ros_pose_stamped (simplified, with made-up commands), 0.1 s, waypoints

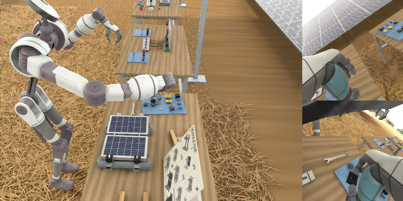R 813 -148 135, 2 1 -100, -50 86 -1, 17, tips 24 32 133, 26 83 135, 9 56 79. L 445 524 290, 0 1 -100, -100 0 0, 40, tips 21 -28 153, 33 -89 155, 9 -88 155. Base. Camera 807 -1739 1232, -1 83 -56, 100 3 2
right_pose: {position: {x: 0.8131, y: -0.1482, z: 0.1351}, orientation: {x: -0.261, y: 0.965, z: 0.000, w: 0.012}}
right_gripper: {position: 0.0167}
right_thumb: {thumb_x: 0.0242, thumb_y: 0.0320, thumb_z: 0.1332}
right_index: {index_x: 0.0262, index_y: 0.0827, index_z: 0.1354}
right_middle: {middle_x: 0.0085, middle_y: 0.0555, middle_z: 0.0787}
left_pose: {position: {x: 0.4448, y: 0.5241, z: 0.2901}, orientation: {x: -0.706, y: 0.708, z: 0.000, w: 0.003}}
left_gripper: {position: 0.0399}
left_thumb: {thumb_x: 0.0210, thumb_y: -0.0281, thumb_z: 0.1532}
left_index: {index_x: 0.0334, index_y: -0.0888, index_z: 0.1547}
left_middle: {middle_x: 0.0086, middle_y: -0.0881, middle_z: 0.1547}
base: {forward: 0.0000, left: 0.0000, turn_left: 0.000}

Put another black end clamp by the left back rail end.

right_pose: {position: {x: 0.7354, y: -0.2305, z: 0.1551}, orientation: {x: -0.642, y: 0.766, z: 0.000, w: 0.002}}
right_gripper: {position: 0.0025}
right_thumb: {thumb_x: 0.0245, thumb_y: 0.0391, thumb_z: 0.1307}
right_index: {index_x: 0.0267, index_y: 0.0738, index_z: 0.1326}
right_middle: {middle_x: 0.0085, middle_y: 0.0556, middle_z: 0.0787}
left_pose: {position: {x: 0.4452, y: 0.5235, z: 0.2904}, orientation: {x: -0.706, y: 0.708, z: 0.001, w: 0.004}}
left_gripper: {position: 0.0397}
left_thumb: {thumb_x: 0.0211, thumb_y: -0.0282, thumb_z: 0.1532}
left_index: {index_x: 0.0343, index_y: -0.0894, index_z: 0.1547}
base: {forward: 0.0000, left: -0.0001, turn_left: -0.001}
